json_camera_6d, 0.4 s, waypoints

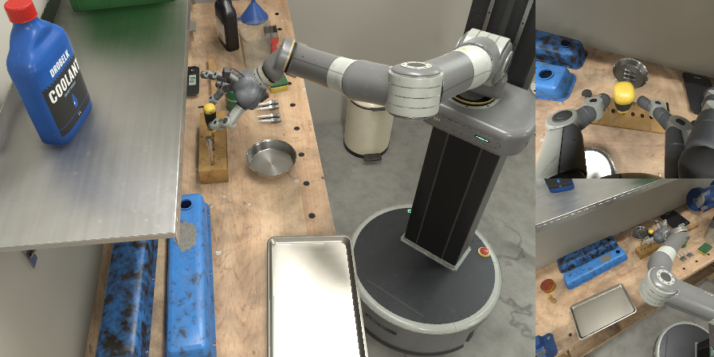R -151 -179 1438, -75 46 47, -16 -82 54, 45, tips 0 -37 176, 30 125 157, 0 32 178, -30 125 157. Camera 1107, -4 -68 -73
{"arm": {"position": [-0.151, -0.179, 1.438], "rotation": [-0.639, -0.332, -0.694, -0.161, -0.825, 0.543], "gripper": 0.045, "thumb": [0.000, -0.037, 0.176], "index": [0.030, 0.125, 0.157], "middle": [0.000, 0.032, 0.178], "ring": [-0.030, 0.125, 0.157]}}

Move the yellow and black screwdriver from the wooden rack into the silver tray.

{"arm": {"position": [-0.151, -0.179, 1.438], "rotation": [-0.638, -0.332, -0.695, -0.161, -0.825, 0.542], "gripper": 0.030, "thumb": [0.000, -0.029, 0.176], "index": [0.030, 0.125, 0.157], "middle": [0.000, 0.023, 0.178], "ring": [-0.030, 0.125, 0.157]}}
